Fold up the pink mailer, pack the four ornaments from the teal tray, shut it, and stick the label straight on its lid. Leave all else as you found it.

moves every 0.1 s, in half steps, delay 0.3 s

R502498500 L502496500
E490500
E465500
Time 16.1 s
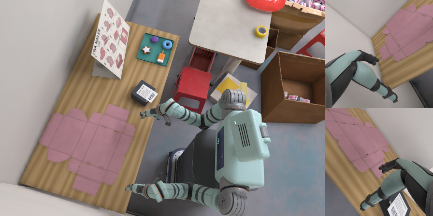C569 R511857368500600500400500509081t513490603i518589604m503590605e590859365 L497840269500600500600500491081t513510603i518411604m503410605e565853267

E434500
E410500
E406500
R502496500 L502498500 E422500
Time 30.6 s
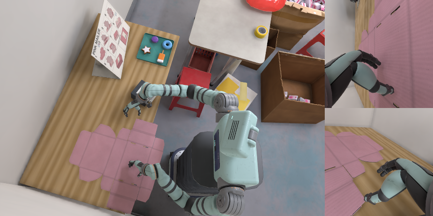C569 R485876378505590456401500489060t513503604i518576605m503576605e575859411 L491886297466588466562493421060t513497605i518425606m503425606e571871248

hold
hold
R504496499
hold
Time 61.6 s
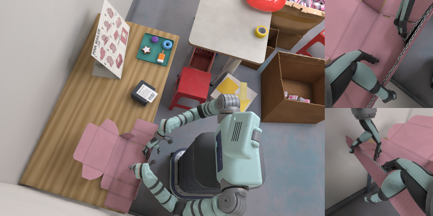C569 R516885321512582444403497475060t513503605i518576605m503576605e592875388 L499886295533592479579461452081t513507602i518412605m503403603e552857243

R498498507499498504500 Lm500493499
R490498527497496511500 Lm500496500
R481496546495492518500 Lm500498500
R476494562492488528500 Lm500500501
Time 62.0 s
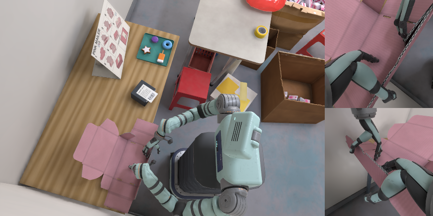C569 R516885321512582444403497474060t513503605i518576605m503576605e593875388 L499886295532592479579461452081t513507602i518412605m503400603e552857243

R481492569497486528500i500500501 Lm500501501
R490486566505480522500i500504500 Lm500503502
R502482558512476517500i500505500 Lm500504502
R513482553518474515500e498470558 Lm500506503
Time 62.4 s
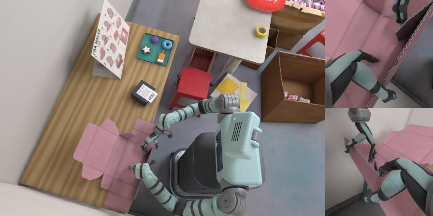C569 R511884334502581442408478467057t513503605i518570606m503576605e595872400 L499886296532592479579461452081t513506602i518412605m503401603e552857243

R526484548516474518500e514474548 Lm500507503
R541490541512476523500e540482538 Lm500508504
R550498532507480529500 Lm500510504
R553510521502484531500 Lm500511504
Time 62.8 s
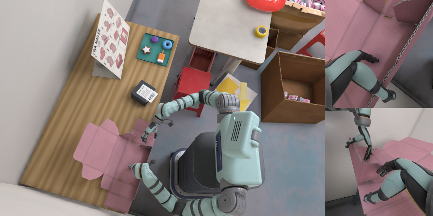C569 R513881346501587450418472450060t513503605i518575606m503576605e596865413 L498886296532592479579461452081t513506602i518412605m503402603e552857244

R553524508495490531500 Lt501500501m501512504
R553538495487496532500 Lm501514504
R548548486483502531500e595526435 Lm501515504
R537550486482506529500e579526421 Lt501498500m501516504
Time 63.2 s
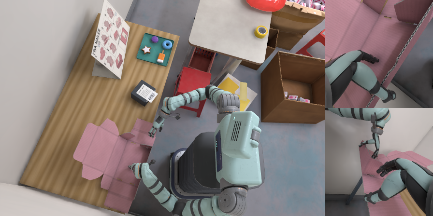C569 R524882352488587453434457438060t513503605i518575606m503576605e612865414 L498886296532592479579461452081t513506602i518412605m503403604e552857244

R523550488482510529500 Lt501498500m501518504
R507552489482516527500 Lm501515503
R499552490481518525500 Lm501512502
R494550489481518525500e502516428 Lm500506501
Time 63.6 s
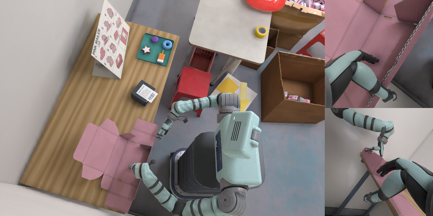C569 R532893350468575442445436447060t513503605i518575606m503576605e630870398 L498886296533592479579461452081t513507602i518412605m503409605e552857244

R493546492480518523500e488514439 Lm500502501
R490540495482516521500 Lm500498500
R482532497487514517500 Lm500495500
R470520499492508509500 Lm500493499
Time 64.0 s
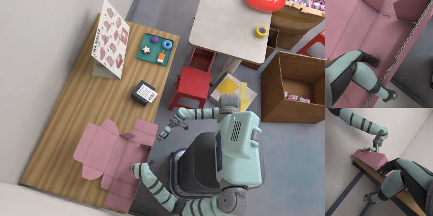C569 R531904348447557438453419466060t513503605i518575606m503576605e631874381 L499886295534591478578460452078t514507602i518411604m504421607e552857244

R461508502 Lm500491499
R454496507 Lm500489499
R459478509502500499500 Lm499488498
R474454511504498499500 Lm499486498
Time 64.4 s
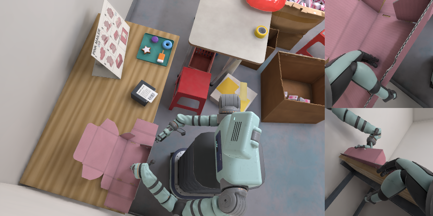C569 R526910348436545437460411478060t513503605i518575606m503576605e623877375 L499886295534591479578459452079t514507602i518411604m504420607e552857244

R487438506507496496500 Lm499484497
R489432499511494490500e515490560 Li501501500m499484497
R486432490518492486500e502486583 Lm499482497
R482440483522490482500 Lm499482497
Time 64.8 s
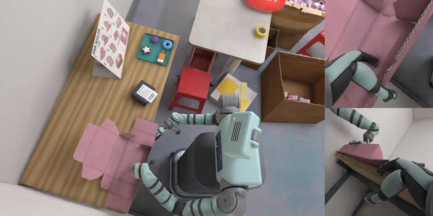C569 R518903350437547438459412475059t513503605i518575606m503575605e620877379 L499886295535591478578459452080t514507602i517410604m504418606e552857244

R479450480523488482500m500502501 Lm499481497
R475460476525488481500 Lt499500500i500497499m499480496
R474462479526488483500i500503499m500502500 Lm500479496
R474460483527488485500 Lm500479496
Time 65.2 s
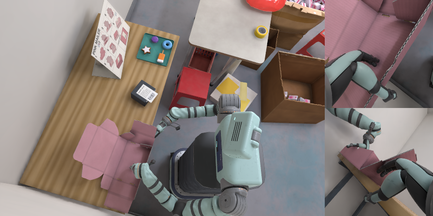C569 R516891347448562442451422460059t513503605i518574606m503575605e616872400 L499886295535591478578459453079t514507602i518414605m503416605e552857244

R475454487525490486500i500506499m500499499 Lm500478495
R479442492523492486500i500506500 Lm501477495
R479438494521492487500i500506500m500499500 Lm501476494
R476444491521490487500i500506500 Lm501475494
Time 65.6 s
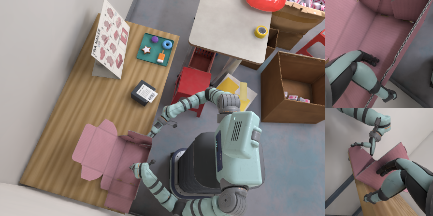C569 R511883344461579452447439441059t513503605i518572605m503577605e599863416 L499886295534591478578459453080t514507602i518413605m503415605e552857244

R470454487522484484500
R464466480522480484500 Lt500500501m501474494
R461478477524478484500i500507499 Lt499503501m501474493
R462490474524476484500
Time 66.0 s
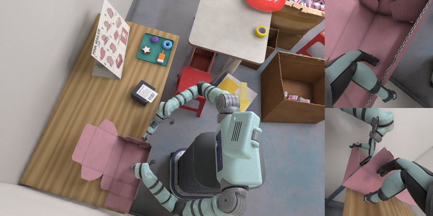C569 R506871343473589464447455428059t513503605i517574605m503576605e582855420 L499886295534591478578459453081t514507602i518412605m503414605e552857244

R462498473525476486500 Lt500503500m501474492
R464506474523478486500 Lt500501500
R471512476522482489500
R477512482518486492500 Lm501474491
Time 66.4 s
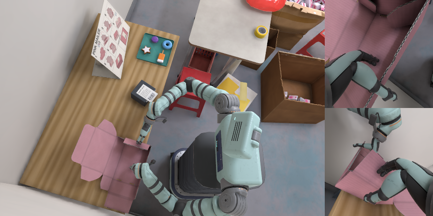C569 R499867339488597478456475414060t513503605i518575605m503576605e562844417 L499886295534591478578460453081t513510603i518412605m503413606e552857244

R486508488513490494500 Lm501473491
R492504496
Ri500501500 Lm501474491
hold
